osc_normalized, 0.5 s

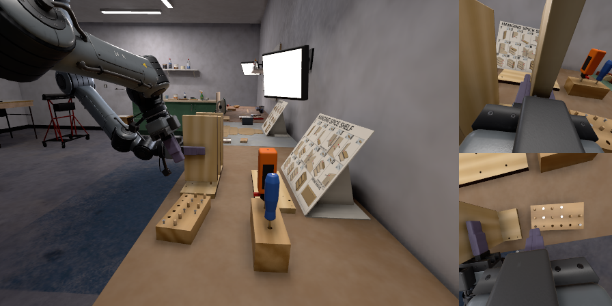R 389 -75 1027, 40 -16 -90, -37 -93 0, 0. L 485 47 1011, 93 -37 1, -37 -93 0, 22. Base. Camera 333 -717 1227, 30 91 -28, 95 -31 2

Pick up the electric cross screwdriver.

[0.000, 0.000, 0.000, 0.000, 0.000, 0.000, 1.00, 0.006, 0.001, -0.050, 0.008, 0.002, -0.002, 1.00, 0.000, 0.000, 0.000]
